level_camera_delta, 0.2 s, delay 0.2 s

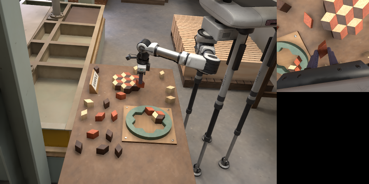R 90 895 1327, 0 100 0, 7 0 100, 30. Base. Camera 1020, 5 59 80, 100 -9 0

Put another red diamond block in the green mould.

R543500404500497500471 B500500500
